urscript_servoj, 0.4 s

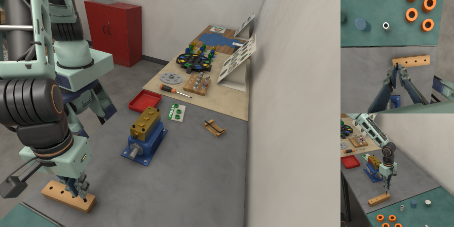R joints 44 42 -4 90 4 48 -155, 403 -402 98, 0 0 -100, -97 -25 0, 8. Torso joints 389. Base. Camera 651 -516 541, -22 73 -64, 92 37 10
servoj([0.7684, 0.7378, -0.0783, 1.5720, 0.0707, 0.8375, -2.6971])
rq_move(239)
set_torso([0.389])
set_base([0.000, 0.000, 0.0000])

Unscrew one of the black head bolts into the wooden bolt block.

servoj([0.7734, 0.7815, -0.0710, 1.5739, 0.0706, 0.7915, -2.6971])
rq_move(244)
set_base([0.000, 0.000, -0.0004])
